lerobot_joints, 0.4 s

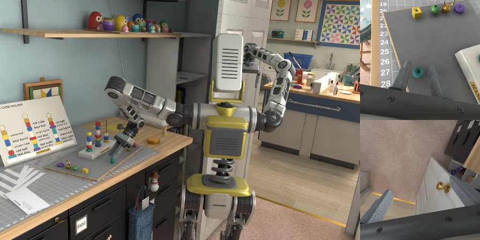R joints 144 20 -127 64 -41 102 -148, 471 -173 394, 0 0 -100, 0 100 0, 110. L joints 22 118 -66 135 66 -84 -14, 103 524 54, -43 51 -74, 76 65 0, 34. Torso joints 422. Base. Camera -1425 215 719, 96 -1 -29, 1 -100 7
{"right_j1.pos": 143.8, "right_j2.pos": 20.1, "right_j3.pos": -127.2, "right_j4.pos": 63.8, "right_j5.pos": -40.8, "right_j6.pos": 102.2, "right_j7.pos": -147.8, "right_grip.pos": 100, "left_j1.pos": 22.2, "left_j2.pos": 117.5, "left_j3.pos": -66.0, "left_j4.pos": 135.1, "left_j5.pos": 65.7, "left_j6.pos": -83.8, "left_j7.pos": -14.4, "left_grip.pos": 31, "t1.pos": 422.4, "forward.pos": 0.0, "left.pos": 0.0, "turn_left.pos": 0.0}

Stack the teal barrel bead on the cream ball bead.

{"right_j1.pos": 143.8, "right_j2.pos": 20.1, "right_j3.pos": -127.2, "right_j4.pos": 63.9, "right_j5.pos": -40.8, "right_j6.pos": 102.2, "right_j7.pos": -147.8, "right_grip.pos": 100, "left_j1.pos": 20.4, "left_j2.pos": 113.8, "left_j3.pos": -67.4, "left_j4.pos": 133.3, "left_j5.pos": 62.7, "left_j6.pos": -83.2, "left_j7.pos": -12.0, "left_grip.pos": 31, "t1.pos": 422.4, "forward.pos": 0.0, "left.pos": 0.0, "turn_left.pos": 0.0}
